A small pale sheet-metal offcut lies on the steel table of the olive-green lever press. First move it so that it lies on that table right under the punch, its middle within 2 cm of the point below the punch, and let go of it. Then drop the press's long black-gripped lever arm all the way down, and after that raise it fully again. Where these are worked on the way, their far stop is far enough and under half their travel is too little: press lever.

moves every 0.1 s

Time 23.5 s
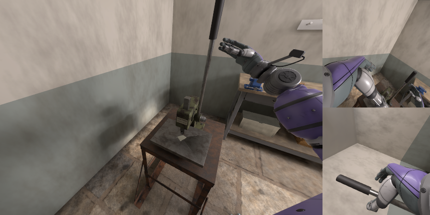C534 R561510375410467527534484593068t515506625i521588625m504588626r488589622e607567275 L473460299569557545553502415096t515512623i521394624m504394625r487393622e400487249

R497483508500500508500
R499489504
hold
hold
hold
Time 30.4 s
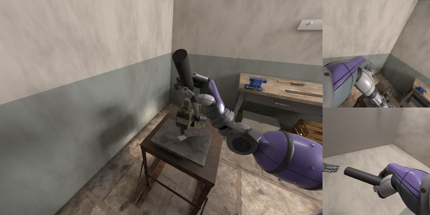C534 R512529327402480510521433571000t516551619i520564623m505552623r488552620e614564264 L473460299569557544553502415096t515512623i521394624m504394625r487393622e400487249

R524465534488501507500e503485508
R525467537488502508500e502487509
R526469538488502508500
R527472539488501507500
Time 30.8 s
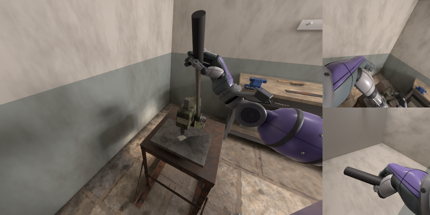C534 R521514342405473514527448581000t516551619i520564623m505552623r488552620e614559269 L473460299569557544553502415096t515512623i521394624m504394625r487393622e400487249

R528473541488501508500
R529477541488501508500
R529479542488501508500
R530481544488501508500
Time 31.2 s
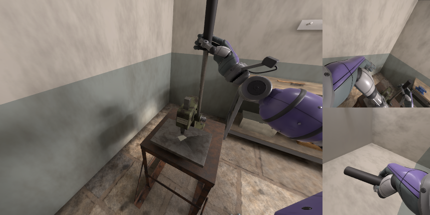C534 R531505358407467518531463588000t517552619i520564623m505551623r488551620e611557275 L473460299569557545553502415096t515512623i521394624m504394625r487393622e400487250

R531484543488501507500
R529488540488501507500
R526491535490501507500
R522494528492501505500
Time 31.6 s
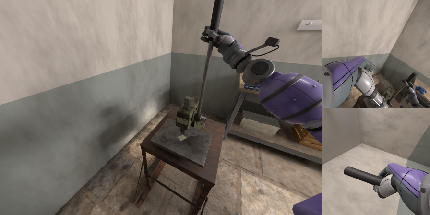C534 R541499375410462524533479592000t517552619i520564623m505551623r488551620e608554283 L473460299569557545553502415096t515512623i521394624m504394625r487393622e400487249

R517497520494502504500
R513498513496502503500t503527483i500479493m500492496r499500499
R510499507497501502500
Rm500494497r500502501
